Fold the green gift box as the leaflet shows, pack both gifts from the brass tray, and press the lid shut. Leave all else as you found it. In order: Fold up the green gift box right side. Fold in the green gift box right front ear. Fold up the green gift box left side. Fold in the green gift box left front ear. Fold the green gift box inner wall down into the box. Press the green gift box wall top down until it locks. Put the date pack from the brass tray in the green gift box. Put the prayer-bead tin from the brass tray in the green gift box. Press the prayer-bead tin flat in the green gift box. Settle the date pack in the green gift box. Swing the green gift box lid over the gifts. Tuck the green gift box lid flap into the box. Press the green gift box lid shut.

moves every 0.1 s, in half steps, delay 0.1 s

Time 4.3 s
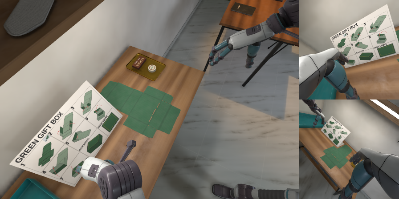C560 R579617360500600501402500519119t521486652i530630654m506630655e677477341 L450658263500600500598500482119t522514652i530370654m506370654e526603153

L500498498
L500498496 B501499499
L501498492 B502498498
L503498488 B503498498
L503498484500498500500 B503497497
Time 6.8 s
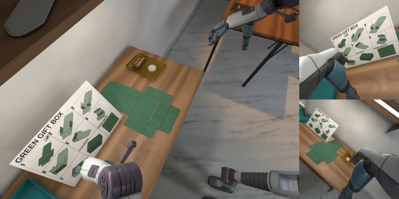C560 R583617387500600500405500530119t521486652i530630654m506630655e678477358 L450658263499600500598501481119t522514652i530370654m506370654e512604147

L512500435500494500500 B514487487
L514500433 B514487487
L514498435500496498500e521486442 B514488487
L512500435498494498500e521484444 B513488487
L512500435500494500500e521486446 B513488488
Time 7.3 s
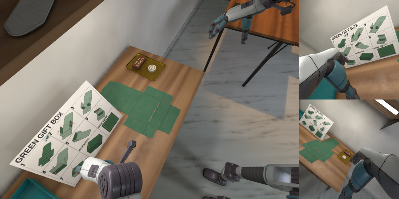C560 R586617399500600500406500535119t521486652i530630654m506630655e679477364 L450658263500600500598500481119t522514652i530370654m506370654e508603146

L514504437500496500500 B513488488
L514500437500496500500 B513488488
L509496441500496498500 B513488487
L511500441498494498500 B513489488
L511502443 B512489489
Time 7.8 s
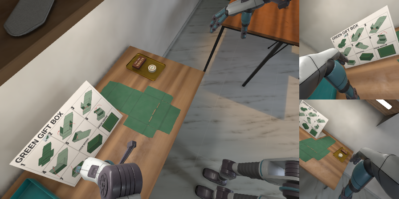C560 R589617408500600500408500539119t521486652i530630654m506630655e681477370 L450658263500600500598500482119t522514652i530370654m506370654e506600145

L511500445500496500500 B511490489
L509498447500496500500 B511490490
L511498449500496500500 B511491490
L510502453500496500500 B510491491
L510502457500496500500e519482464 B509492491
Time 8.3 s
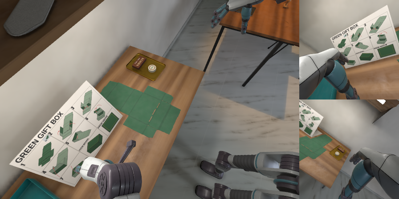C560 R592617417500600500409500542119t521486652i530630654m506630655e682477375 L449658263500600500598500481119t522514652i530370654m506370654e505598145

L508500461500496500500 B508492492
L507496463 B508493492
L507502465500498498500 B507493493
L505500468500498498500 B507494494
L505500472498496500500 B506495495
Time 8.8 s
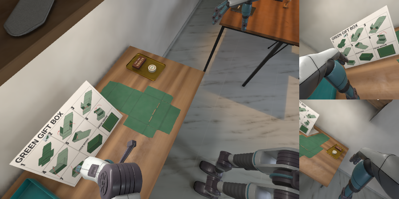C560 R594617424500600500411500545119t521486652i530630654m506630655e683477378 L450658263500600500598500481119t522514652i530370654m506370654e504594146

L504500478 B505496496
L504502480500498500500 B504496496
L504500482 B503497497
L503498488 B502498497
L503500494 B501499498
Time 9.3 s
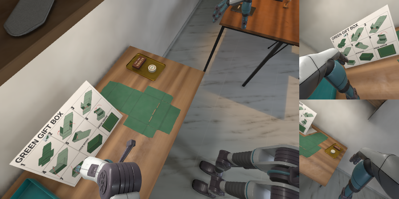C560 R595617427500600500411500546119t521486652i530630654m506630655e684477381 L449658263500600500598500482119t522514652i530370654m506370654e504593146

L500500496
hold
hold
hold
hold
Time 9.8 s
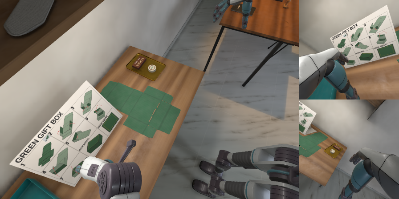C560 R596617428500600500412500547119t521486652i530630654m506630655e684477381 L450658263500600500598500481119t522514652i530370654m506370654e504592146

hold
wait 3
Re508504503
hold
hold
Re508506501
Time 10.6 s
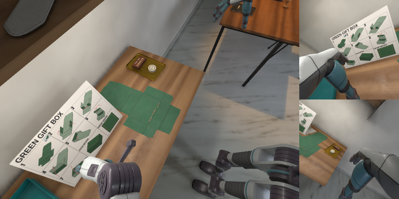C560 R596617428500600501412500547119t521486652i530630654m506630655e685478381 L449658263500600500598500481119t522514652i530370654m506370654e504592146

hold
Re516510503
Re522512504
Re530520507
Re533526509
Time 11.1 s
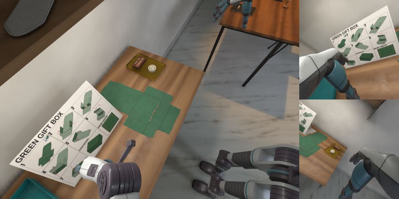C560 R596617428500600501412500547119t521486652i530630654m506630655e688480382 L449658263500600500598500481119t522514652i530370654m506370654e504592146

Re543532510
Re553540513
Re559550515
R496504498t500501501i500499501m500498500e558558519 L504502502498500502500t500499500i500501500m500502500
R471522489504494504500t500505501i500495501m500495500e548582545 L515502513490502517500t500495501i500505501m500505500
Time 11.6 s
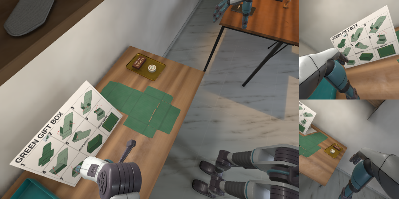C560 R596617428500600500412500547119t521486652i530630654m506630655e699489385 L449658263500600500598500481119t522514652i530370654m506370654e504592146

R440542480505486509500t500508501i500492501m500492500e540614574 L528502527481504534500t500492501i500508501m500508500
R418560474507484511500t500511501i500491500m500490500e530648593 L541506540478502548500t500490501i500509501m500510500
R412566476509486513500t500512501i500495499m500489500 L546508548479496554500t500490500i500510500m500511500
R408566472509488513500i500497498m500489500 L549510555487488557500t500490500i500510500m500511500
R409562468507488513500i500496499m500489500 L551510559495482556500t500490500i500510500m500511500
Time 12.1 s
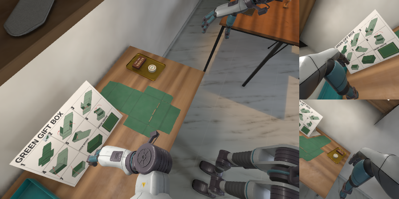C560 R582628423494600504408493538099t521498655i530616656m506618654e708518402 L455659269472595487595525479099t522502653i530382655m506382654e500600155

R426552471505490509500t500501498i500493499m500489500 L544512550500480544500t500489500i500510500m500511500
R451536482503494506500t500504499i500491500m500489500 L529514537499484528500t500489500i500511500m500511500e485552579
R469520489t500508500i500490500m500489500 L516508526501488516500t500499500i500499500m500501500
R477516490500498502500t500510500i500490500m500489500 L512508521501490510500t500493500i500504500m500503500
R479520490500496502500t500511500i500489500m500490500 L514510521501490510500t499500500i500502500m500502500
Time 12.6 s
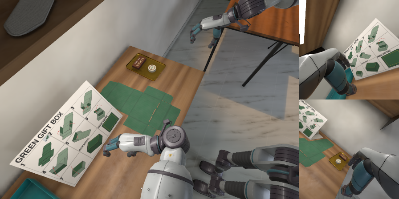C560 R564640417487599507406485531073t522508653i530604655m506599655e703546415 L463661280445581480583555492072t522488653i530395655m506396654e495616175

R476520494t500510500i500489500m500495500 L514508525501492510500t500496500m500505500e504540545
R474520494502496502500t500510500i500495500m500497500 L513508529503492510500t500497500i500504500m500504500e531576535
R467526489500494502500t500509500i500495500 L515512533503490508500t501490499i500506499e559616535
R449536481500490500500t500503499i500496499m500497499 L518520544501486506500t500501500i500501500m500501500e582644554
R436548478498488498500t500499500i500499500m500499500 L521528556501486506500t500501500i500500499e590644574
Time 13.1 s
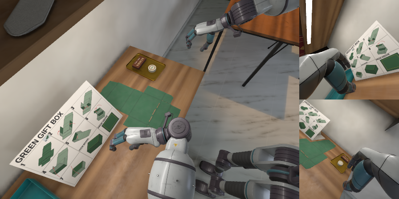C560 R557645415485599506405484527048t521523653i530592655m506591654e699558419 L466663287441577477580560500057t522480653i530403654m506401654e501631185

R422558479498482496500t500501500i500499500 L522534572500490498500i500499500e591626585
R414564478497476494500t500505500i500498500m500499500 L517536582497498490500e586604588
R408568472495466493500t500501500i500499500m500501500 L512538587496508482500e585588582
R408570470493458493500t500501500 L510544585494516473500e586578574
R408568470488450499500m500501500 L507544583497524470500e575560563
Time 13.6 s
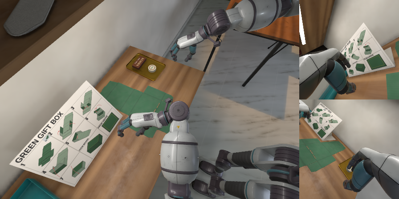C560 R539659409489599501401489510043t522526653i530589654m506590654e683593423 L471671304448581473584555502061t522483653i530402654m506401655e522661206

R412568470486446503500 L503542581499530466500e542532550
R418570473483444513500 L501542578501534466500e511510533
R424564477482446520500 L497538574503534466500e496498524
R429560482481452528500e427602459 L496538570507534465500e492494519
R434558480483456537500e431626438 L496538568511534465500e490492517
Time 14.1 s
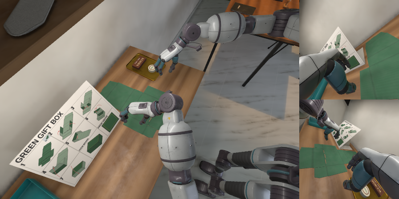C560 R516677400486597482409480463045t521525653i530590654m506591654e660617421 L472683326470594482594525478061t522483653i530402654m506401655e531669219

R438564478482462545500e433634422 L496540570513534463500
R438568478481470557500 L495544574518534461500
R442566481483478559500 L494544572521530464500
R461558482490488539500 L496548546516520475500
R481540488 L496544518
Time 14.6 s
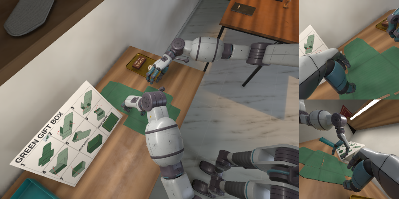C560 R499692394456580459440440448045t521525653i530590654m506591654e643649401 L473695344498600497589500455061t522483653i530402654m506401655e529667225

R495524493 L500536500
R501520494 L502530498
R500518496 L500528498
R498516498 L498524502
R498514498 L500522500t500499500
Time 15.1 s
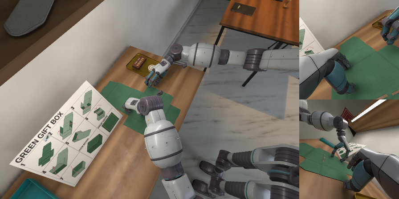C560 R498697392454579459442438447043t522527653i530590654m506591654e638654396 L472702345500600500588500453061t521484653i530402654m506402654e531668224

hold
Rt500496501 Lt500498500
Rt500494501
R494508499498500500500t501493501 Lt501498501
R491504493t501491501 L498522500i501500501
R486502483 L498524500
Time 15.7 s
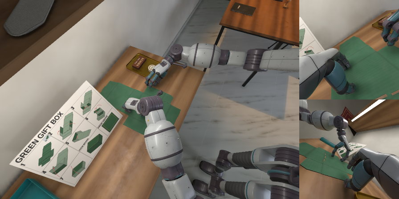C560 R498698392454579459441439447039t521531652i530590654m506591654e638654396 L473702345500600500588500453061t521483653i529401654m506401654e531668225

R482502474t501490502 L498526500
R480502472t502491502e496504496 L498528500t501498500
R484502480t502491502
R487504489 Lt501497500
R491504491t504496501
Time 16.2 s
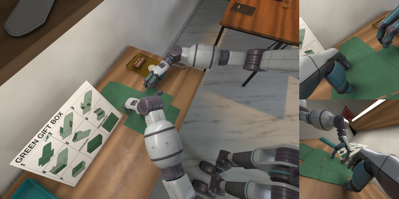C560 R496697388455579460441439447047t519523654i530590654m506591654e638654396 L473702345500600501588500453061t521483653i529402655m506402654e531668225

R491502493
R493496493t505499500 Lt502497500
R492486495t506501500
R491472493t506504500 Lt502496500i502499500
R487460487t506507499
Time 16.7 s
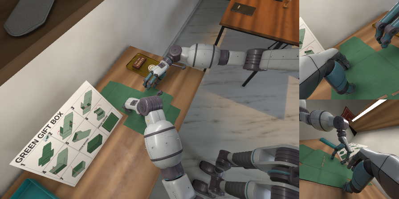C560 R495695387455579459441439447053t520517654i530590654m506591654e638654396 L472702345500600501588500453061t521484653i530403655m506402654e531669224

R484458478t505510499 L500528500
R481464470t505513499 Lt502495500i501498500
R475472462t506516499e494496503
R472482453t506517499
R490498481t506519498 Lt503495500
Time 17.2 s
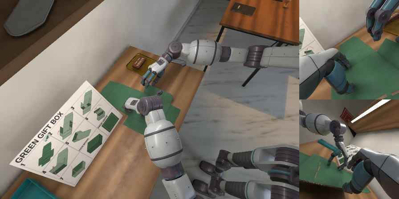C560 R493684382455580460441440446051t521518653i530590654m506591654e638651399 L473702345500600500588500453061t520483653i531401654m506402654e531668225

R519518530t505512499
R542538568t503502500 Li500499501
R544558564t499496501 Lt503494501i499499501
R533568537t496492501e515512487
R515560511t496492501
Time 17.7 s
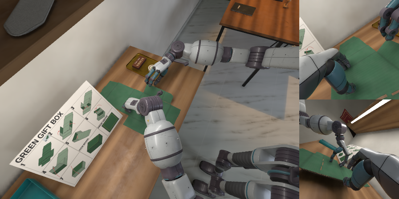C560 R499691390454579459442438447037t525533652i530590654m506591654e641652398 L473702345500600501588500453061t521483653i530402655m506402654e531668224

R501538484
R491518463 Lt504494500
R492496451t499499500
R501482446 Lt504493499
R509472445 Li499498500
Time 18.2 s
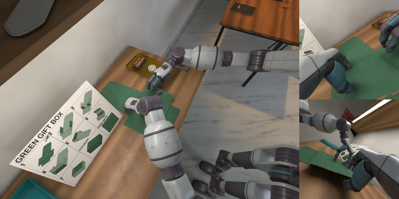C560 R500696383454579459442438447044t522526653i530590654m506591654e643655395 L472702345501600501588500452061t521483654i530402655m506402654e531668225

R509466445e531490509
R503470442
R497482440
R488498435 Lt505493500
R482512434 Lt505492500
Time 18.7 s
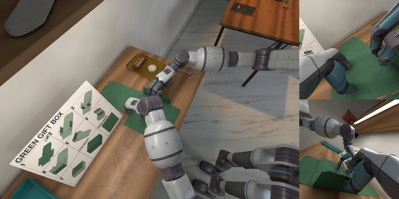C560 R502689369454579459441439447045t520525653i530590654m506591654e649654396 L473702345500600501588500452061t520483653i530402655m506402654e531668224

R481520446t502502500
R485522468t502501500i500501500
R491506491509504489500t502497500i500505500m500504500 Li500499500
R500490502523508472500t503493500i500508500m500508500 Lt506492500
R509476517530516461500t504492500m500507500
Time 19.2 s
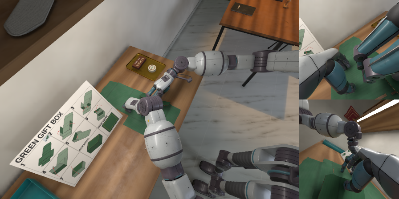C560 R499691359458583463438444445049t520524653i530593655m506593654e647655395 L473702345500600500588500452061t520483653i530401655m506402654e531668224

R527472539526524462500t502493500
R543478552519532468500t501496500 Li499500500
R551484557514536475500t499499500
R546490550510540483500t499502500
R535504533504546496500
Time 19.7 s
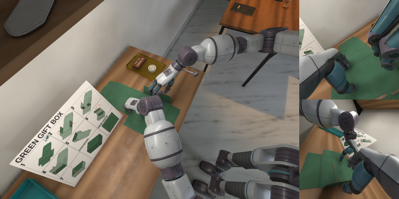C560 R509685370477597488414475456062t523515653i530598654m506598654e651635412 L473702345501600500588500452061t521483653i530401654m506402654e531668224

R527516514501552508500t499502500 Lt506491500
R522522502498550518500e573554450
R516520497498546522500e571574428
R514520495498542524500e567594404 Li499501501
R514524495501540530500e571602382
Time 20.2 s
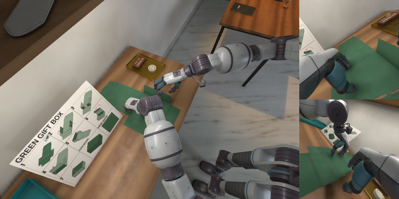C560 R515688373465594499406465494060t521518653i530598654m506598654e668642404 L473702345501600500588499452061t521482653i530401654m506402654e531668224

R519528494503538536500e577600364
R521524492506532541500e573592354
R519522492506524541500e565586341
R517522491508518541500e552584322
R504522478507520531500e523584309 Lt504494500
